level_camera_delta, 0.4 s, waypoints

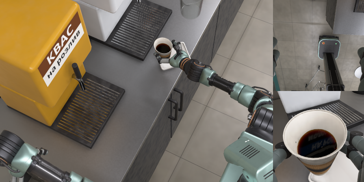R 6 1783 1093, -57 38 73, 79 1 61, 67, tips 0 -46 146, 12 39 147, -12 37 147. L -417 1346 398, 0 100 0, 47 0 88, 126, tips 0 75 145, 12 -74 147, -12 -74 147. Camera 1915, -6 89 44, 100 7 0

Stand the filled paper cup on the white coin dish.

R539510528500508500485t500506500i500494499m500496499 L500500500
